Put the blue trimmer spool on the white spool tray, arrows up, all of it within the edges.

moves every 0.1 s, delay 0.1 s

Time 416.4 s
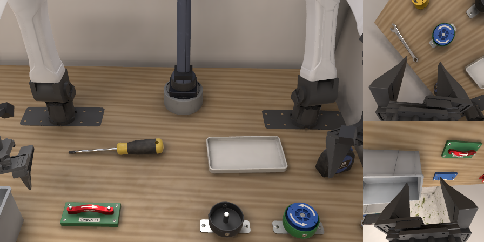C543 R426642357515592464596495528075 L577643361495593464442527577075

hold
L499499499498504497500
L498499498495510492500
L496497498492519485500
L494496498488528478500
L491496500486536473500
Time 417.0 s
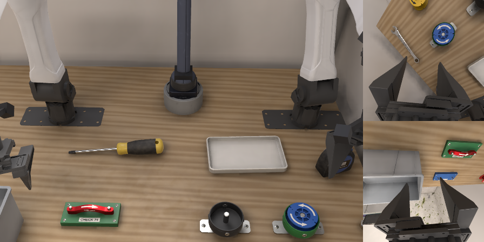C543 R426642357515592464596495528075 L576643361497592461449532580075

L490497501485541470500
L490498500485543467500
L490498499484545466487
L490499498484545465500
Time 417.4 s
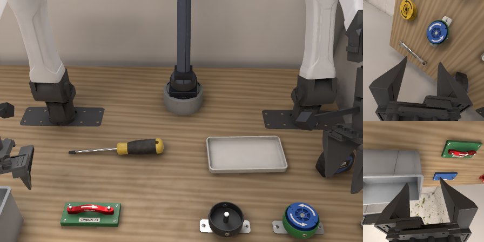C543 R426642357515592464596495528075 L572642361502587450489550586075

L491499498483545465500
L490499497483546465500
L490500497483546465500
L488500496482547466500
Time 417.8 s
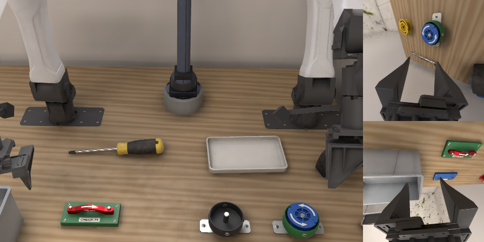C543 R426642357515592464596495528075 L568642362503578437538557573062

L486501496482548467500
L485502495481548467500
L485503495481549467500
L485506494481549467500
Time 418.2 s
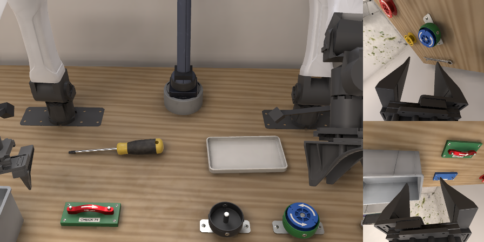C543 R426642357515592464596495528075 L564643362495569428577549541062

L487510494482549466500
L488512493483548467500
L488511492483546468500
L490510492484541472500
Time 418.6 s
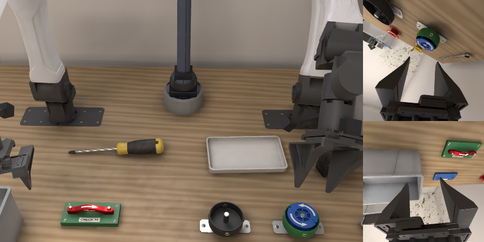C543 R426642357515592464596495528075 L561646361482562424597526499062

L491510492487535477500
L494509493490525483500
L497509493493515489500
L498509494495507494500
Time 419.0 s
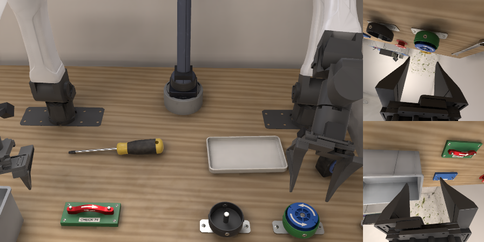C543 R426642357515592464596495528075 L559649359473559424595505470062

L498509496
hold
L498505498499501499500
hold
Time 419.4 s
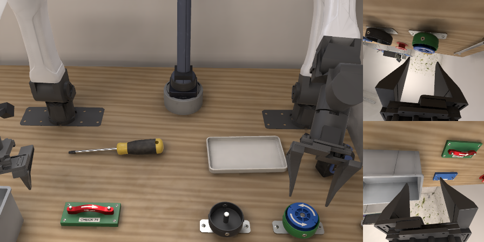C543 R426642357515592464596495528075 L559650358472558423594501467062

hold
L499505499
L499508496499501498500
L498512493499501496500
L497516491498502496500
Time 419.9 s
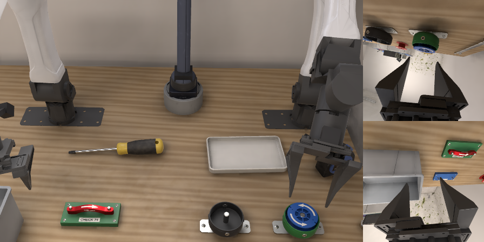C543 R426642357515592464596495528075 L559650358472558423594501467062

L496518490498502495500
L497517492
L497513493497501498500
L498509494497500499500
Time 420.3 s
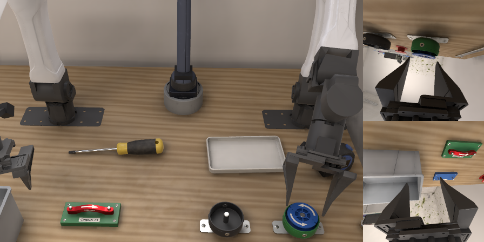C543 R426642357515592464596495528075 L558655356473559424594499465062

L499507496
hold
L499505499
hold
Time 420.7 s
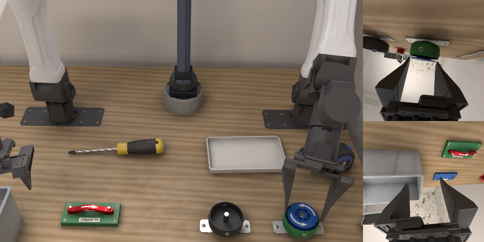C543 R426642357515592464596495528075 L557656355473558423594498465062

hold
hold
L500506501501500499487
hold
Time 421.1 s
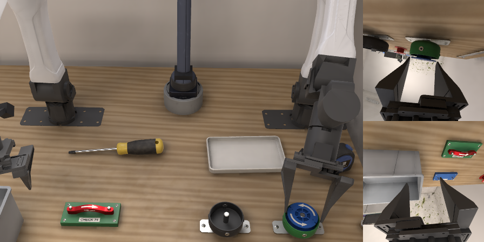C543 R426642357515592464596495528075 L557656354473556422594497465062

hold
hold
hold
L501506501501500499493
L501506501501500499504
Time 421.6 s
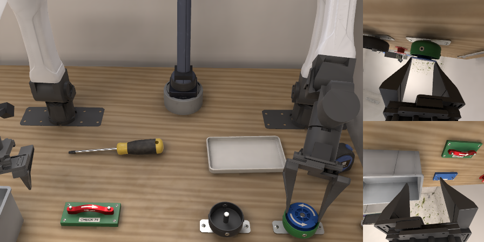C543 R426642357515592464596495528075 L557656354472556422594498465054

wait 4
L500500500500500500500
hold
hold
hold
L500500500500500500510
L500500500500500500507
hold
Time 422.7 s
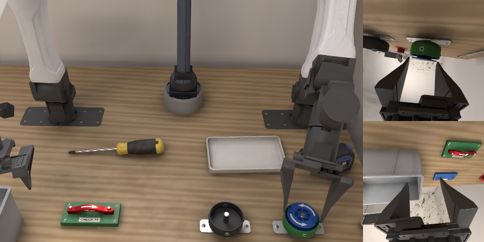C543 R426642357515592464596495528075 L557656354472556422594498465063

hold
L500502501
L501505502501500499500
L502508503
L502509503
L502509503501500499488
hold
L501507502501500499500
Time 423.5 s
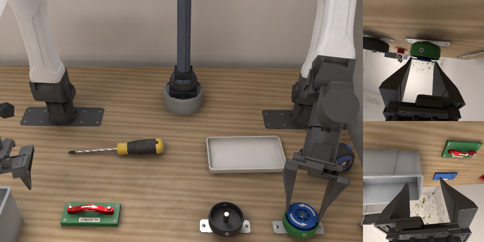C543 R426642357515592464596495528075 L557657354472557422594498465054

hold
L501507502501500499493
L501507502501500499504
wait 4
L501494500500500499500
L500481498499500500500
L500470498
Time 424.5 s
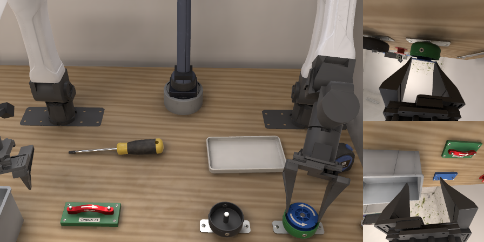C543 R426642357515592464596495528075 L557657354472557422594498465054

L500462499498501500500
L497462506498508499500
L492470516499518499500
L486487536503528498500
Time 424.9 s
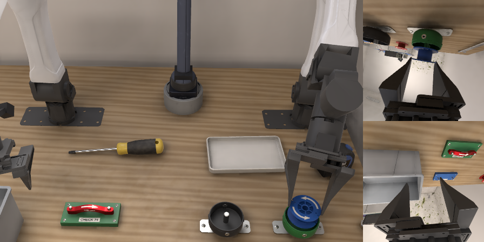C543 R426642357515592464596495528075 L557651354472556422594498465054

L481503554506537497500
L474510567507543497500
L470512574507547497500
L469517579507549497500
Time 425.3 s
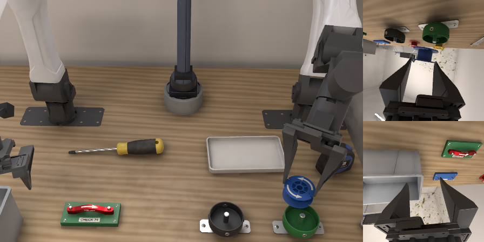C543 R426642357515592464596495528075 L553644362455555430582495444054

L469521581507549497500
L469523581506549498500
L470524581506549498500
L475527574507545498500
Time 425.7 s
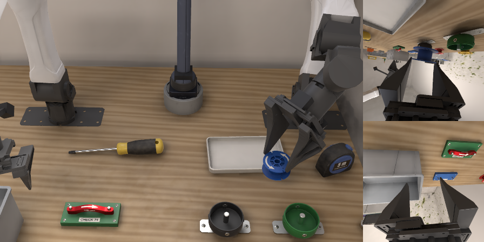C543 R426642357515592464596495528075 L546646378435558451557495418054

L480528565507541498500
L487525550506532499500
L491522536504525500500
L494515520501517501500
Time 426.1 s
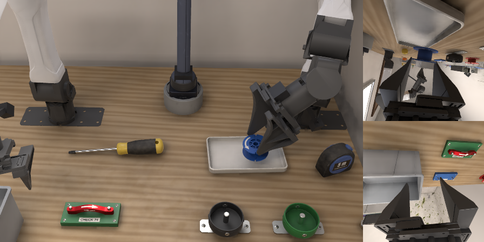C543 R426642357515592464596495528075 L538653398423562486517499401054

L495509509498512502500
L495505504
L496503502
hold
